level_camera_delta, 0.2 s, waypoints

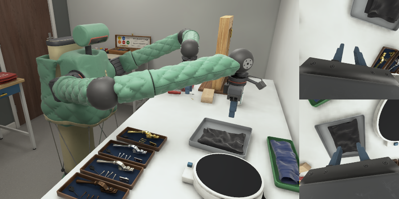R 335 388 807, 3 100 5, -45 6 -89, 45. L 198 391 1056, 4 100 -3, -45 0 -89, 32. Base. Camera 558, 0 39 92, 100 0 0

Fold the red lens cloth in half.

R496492509499500500503 L502495541501500501500 B500500500
